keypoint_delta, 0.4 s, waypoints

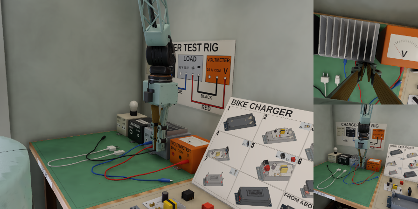R 15 340 1014, 0 100 0, 54 0 -84, 10. Camera 398, 0 18 98, 100 -2 0

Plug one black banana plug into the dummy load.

R501500499488500518510500483
